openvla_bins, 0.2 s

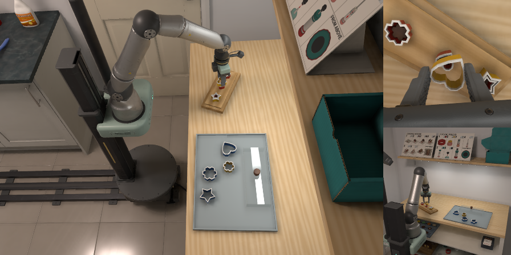R 146 -234 1509, 7 57 82, 24 79 -57, 44. Camera 2087, -7 -57 -82

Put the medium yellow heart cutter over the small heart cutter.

129 126 133 128 128 128 80
